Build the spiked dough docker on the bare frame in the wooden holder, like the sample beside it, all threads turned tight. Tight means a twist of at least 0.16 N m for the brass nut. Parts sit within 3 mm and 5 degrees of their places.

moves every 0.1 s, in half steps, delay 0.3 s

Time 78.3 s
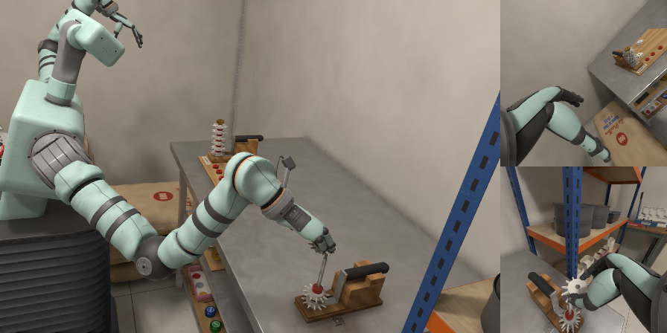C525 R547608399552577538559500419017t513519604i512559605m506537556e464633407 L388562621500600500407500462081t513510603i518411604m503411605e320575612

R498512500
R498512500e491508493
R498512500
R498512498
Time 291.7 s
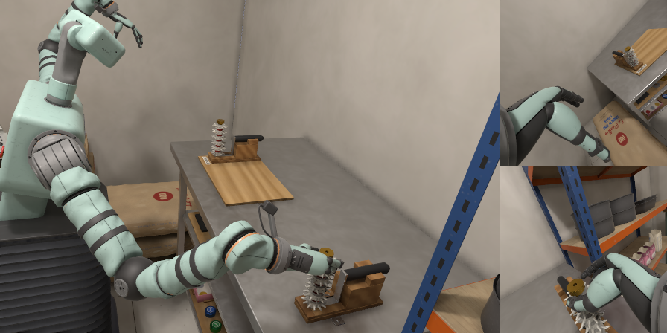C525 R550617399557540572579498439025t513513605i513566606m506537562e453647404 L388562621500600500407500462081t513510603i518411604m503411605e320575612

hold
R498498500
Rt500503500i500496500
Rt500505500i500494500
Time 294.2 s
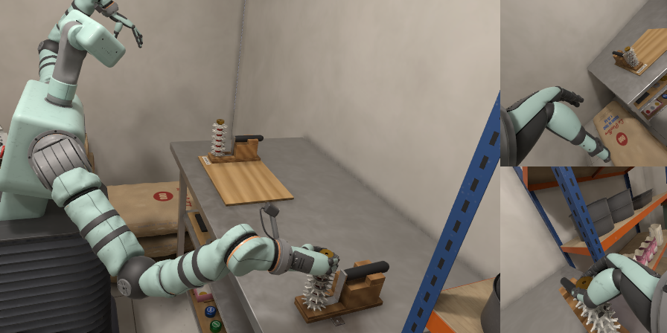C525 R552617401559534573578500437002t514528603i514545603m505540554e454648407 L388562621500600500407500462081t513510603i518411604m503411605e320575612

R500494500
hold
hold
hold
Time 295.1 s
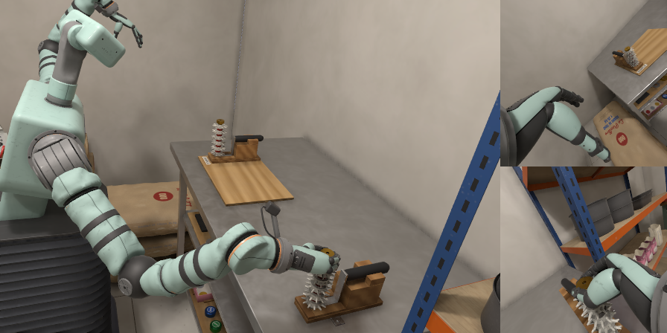C525 R553617402561534571576500435002t514528603i514545603m505540553e454649409 L388562621500600500407500462081t513510603i518411604m503411605e320575612

R498496500500510500500
R498496498500508500500
R498496498500508500500
R498494500500508498500
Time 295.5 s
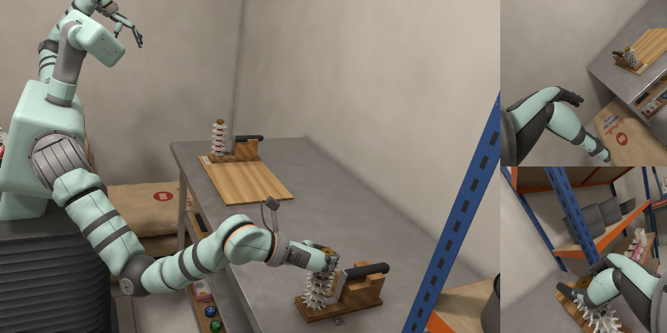C525 R553617402569535564568500426002t514528603i514545603m505540553e454651411 L388562621500600500407500462081t513510603i518411604m503411605e320575612

R498494500500508498500
R498496498500512500500
R498496498500518500500
R498494498500520500500
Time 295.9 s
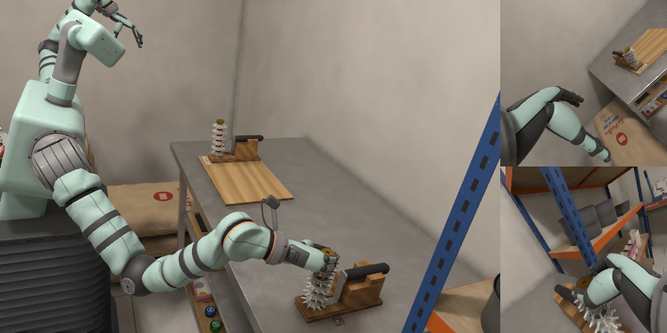C525 R553617402572534560564500423002t514528603i514545603m505540553e454652413 L388562621500600500407500462081t513510603i518411604m503411605e320575612

R498494498500520500500
R498496498500520500500
R496496498500520500500i507471480m500498500
R496494498500516500500
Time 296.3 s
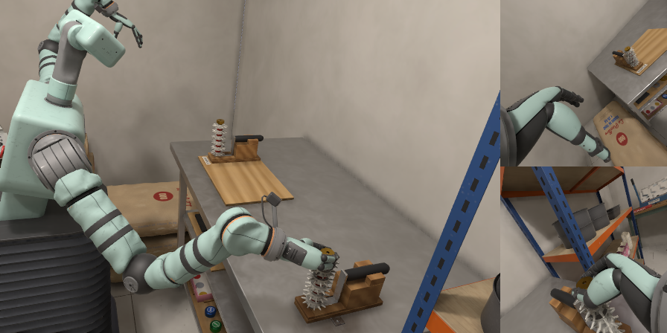C525 R553617402578534553556500417002t514527603i514544603m505540553e454653416 L388562621500600500407500462081t513510603i518411604m503411605e320575612

R496494498500510500500t505537479i506473481
R496494498500508500500
R496494498500510500500
R496494498500510500500i506475483
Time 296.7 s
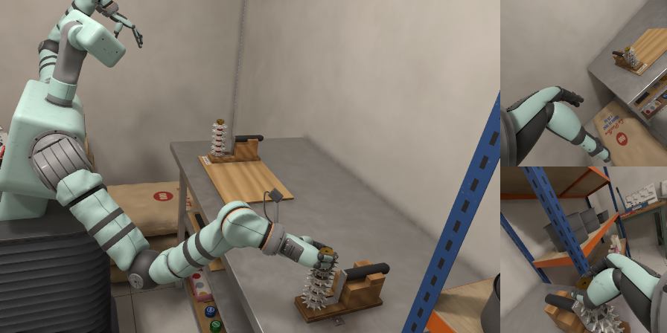C525 R554617401583535543546500411003t514525603i515542602m505539552e455654421 L388562621500600500407500462081t513510603i518411604m503411605e320575612

R496494498500510500500
R496494496500514500500
R496494496500520500500
R496494498500522500500
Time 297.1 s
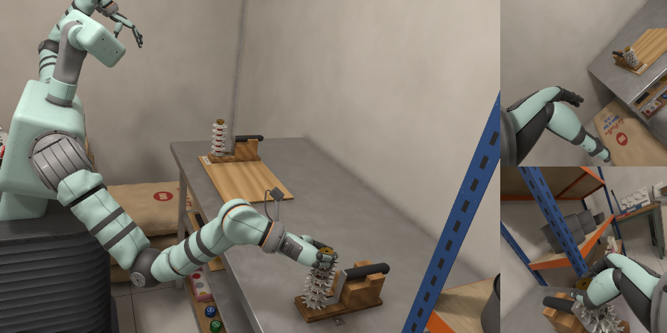C525 R554617401585535539541500409003t514525603i515541602m505539552e456654423 L388562621500600500407500462081t513510603i518411604m503411605e320575612

R494494498500520500500
R496494498500516498500
R496494498500512500500i505477484
R496494498500510500500
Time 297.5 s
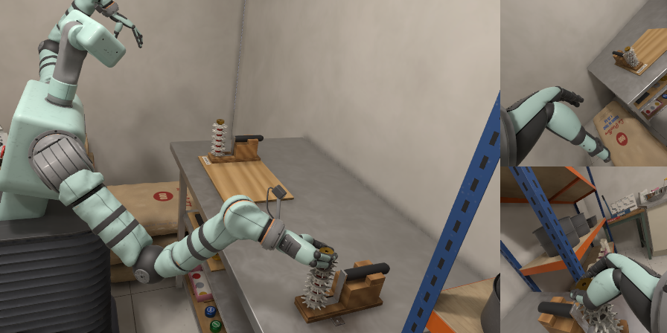C525 R554617401589535530532500405003t514524603i515540602m505539552e456655427 L388562621500600500407500462081t513510603i518411604m503411605e320575612

R496494498500510500500
R496494498500510500500
R496494498500510500500
hold
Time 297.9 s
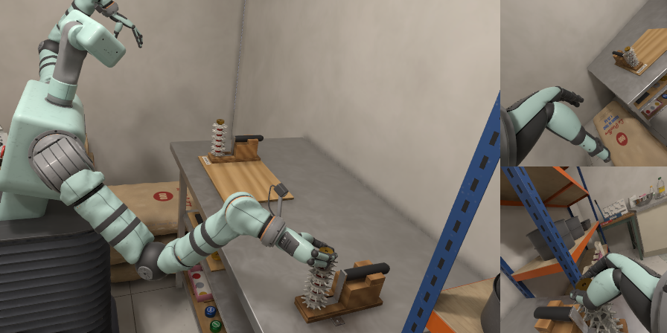C525 R554617401591534522524499403003t514524603i515540602m505540552e457655430 L388562621500600500407500462081t513510603i518411604m503411605e320575612

hold
hold
Rt502522492i502488494m500499500
Rt499500500i500499500m500500501
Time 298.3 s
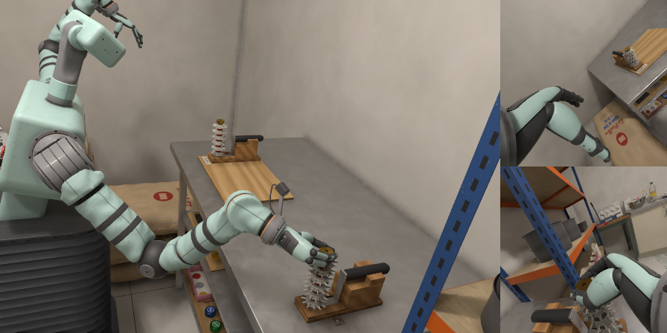C525 R553617400592535519520499402003t515524603i515540602m505540552e457655431 L388562621500600500407500462081t513510603i518411604m503411605e320575612

Rt500499500i500501500
Rt500499500i500501500
Rt501500499i500501499
Rt501499500i500502500
Rt500497500i499511501m500500502
Rt499497501i498515502m500498505
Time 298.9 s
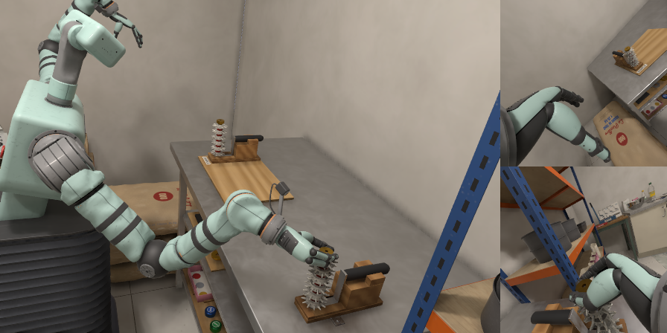C525 R553617400592534518519499402008t514520604i515543603m505540553e457655431 L388562621500600500407500462081t513510603i518411604m503411605e320575612

Rt498499501i498512502m500497509
Rt499502501i499506501
Rt499503501m500499506
Rt500503500m500500507
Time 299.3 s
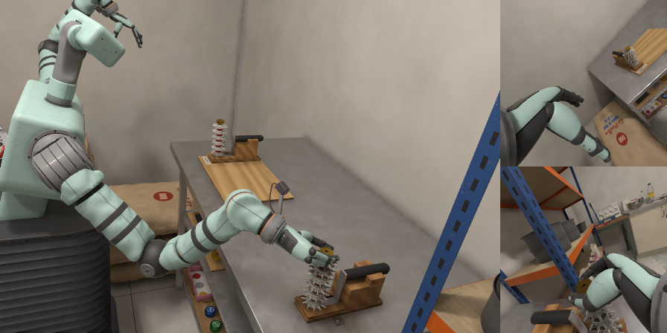C525 R553617400592534518519499402015t514518604i514552604m505539555e457654431 L387562621500600500407500462081t513510603i518411604m503411605e320575612

Rm500500508
hold
Rm500501506
hold
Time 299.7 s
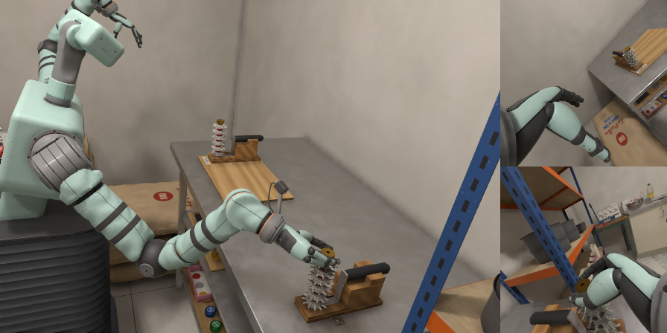C525 R552616400592534517519499402014t513520605i513558605m505536560e457655431 L387562621500600500407500462081t513510603i518411604m503411605e320575612

R504504500t500493500i500507500m500501505
R502504498t500489500i500510500
R500502498
R498500498
R496500496
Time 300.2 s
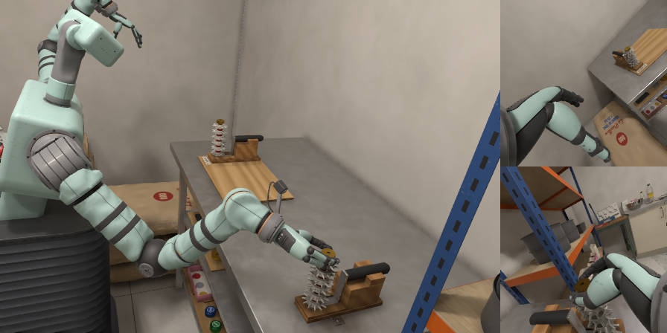C525 R552616400592535517519499402017t513518604i513561605m506536565e457655431 L387562621500600500407500462081t513510603i518411604m503411605e320575612

R494498496
Rm499501500
R496498498m500500497
Rm500500496
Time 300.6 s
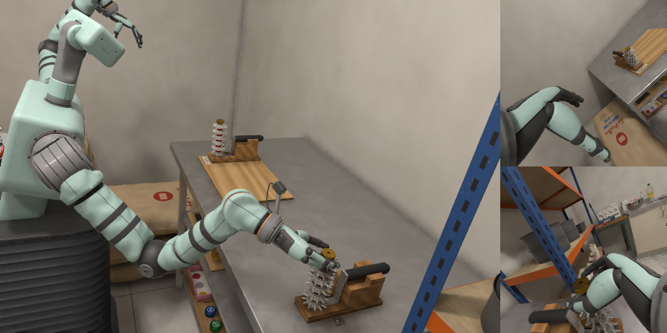C525 R551617400592535518519499402029t513510604i513567605m505536568e457655432 L388562621500600500407500462081t513510603i518411604m503411605e320575612

Rm500500496
R498496498m500500497
hold
hold
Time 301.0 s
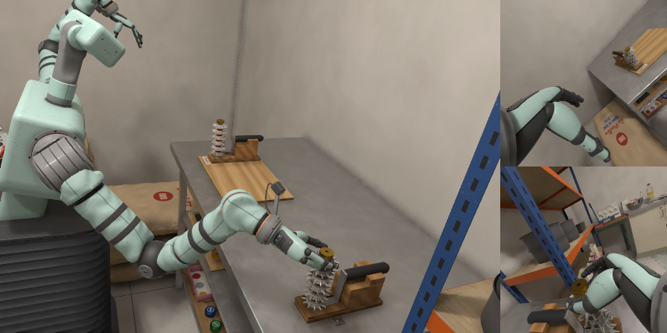C525 R551617400592535518519499402029t513510604i513568605m505536566e456656432 L387562621500600500407500462081t513510603i518411604m503411605e320575612

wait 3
R500498498
hold
hold
R484492495t500498500i500503500
R467484492
R463476492t500496500i500505500
R465472492500498504500
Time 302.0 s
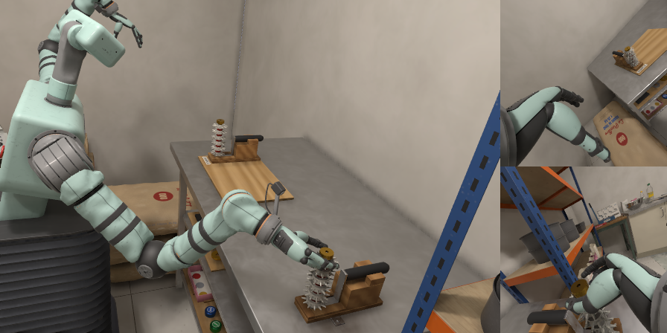C525 R551617400592535518519500402029t513510604i513568605m505536563e456656432 L388562621500600500407500462081t513510603i518411604m503411605e320575612

R469464492497498512500
R474456494495496522500
R476448494494494528500
R474440494492492531500e555428506
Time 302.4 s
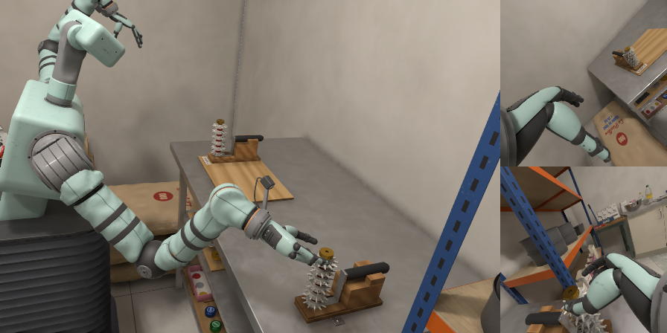C525 R543612398591537518520500402035t513507604i513572605m505536563e458654433 L387562621500600500407500462081t513510603i518411604m503411605e320575612

R474442494492494531500e551424507
R478448493494494526500e543428511
R484460495495496520500e531444510
R488472495497498512500
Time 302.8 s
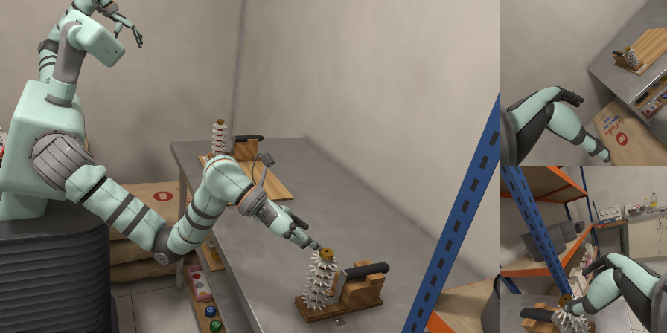C525 R537601397580556520525499403036t513506604i513573605m505536563e469640435 L388562621500600500407500462081t513510603i518411604m503411605e320575612

R492486497498498506500
R496494498500500502500
hold
hold
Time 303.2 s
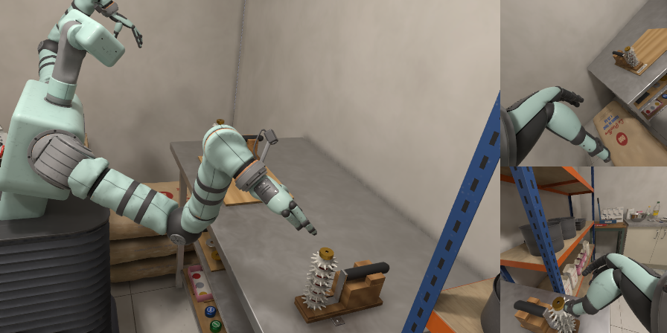C525 R534594396572567520528500404036t513506604i513573605m505536563e474631436 L388562621500600500407500462081t513510603i518411604m503411605e320575612

hold
hold
hold
hold
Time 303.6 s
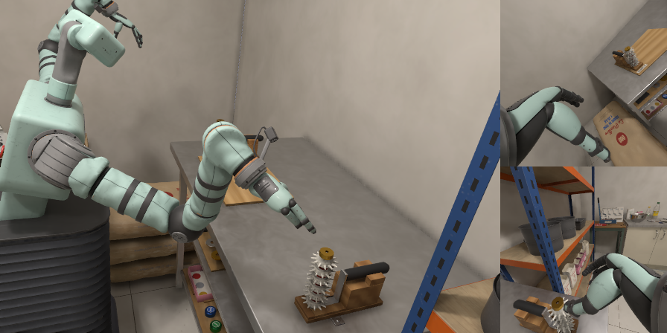C525 R534594396571567520527500404036t513506604i513573605m505536563e474630437 L388562621500600500407500462081t513510603i518411604m503411605e320575612

R498498498
hold
hold
hold
